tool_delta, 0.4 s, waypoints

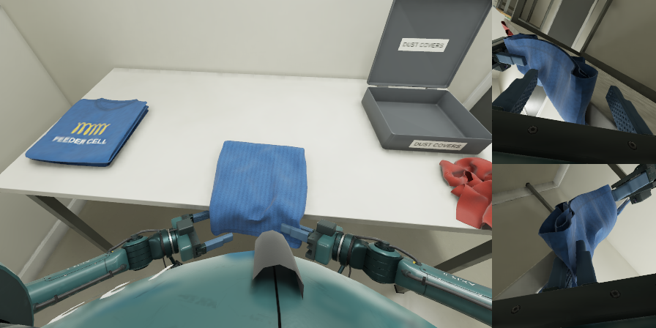R 106 528 247, -80 33 51, -60 -52 -61, 8. L -69 560 270, 89 18 42, -46 26 85, 90. Base. Head 6 49. Camera 1323, 0 75 66, 100 0 0

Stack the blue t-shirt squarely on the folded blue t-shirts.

R500500500500500500492 L498468551500500500500 B500500500
